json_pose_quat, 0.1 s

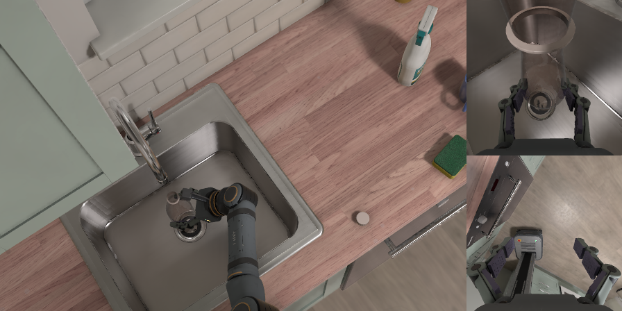R 641 -216 1048, 0 0 -100, 0 -100 0, 106. L 343 742 846, -17 75 -65, 98 21 0, 64. Camera -28 311 2549, 31 19 -93, 32 -94 -8
{"right": {"position": [0.641, -0.216, 1.048], "rotation": [0.001, 1.000, 0.000, -0.001], "gripper": 0.106}, "left": {"position": [0.343, 0.742, 0.846], "rotation": [0.329, -0.570, -0.705, -0.263], "gripper": 0.064}}

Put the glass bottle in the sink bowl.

{"right": {"rotation": [0.000, 1.000, 0.000, 0.000]}, "left": {"position": [0.344, 0.742, 0.846], "rotation": [0.329, -0.571, -0.705, -0.263], "gripper": 0.104}}
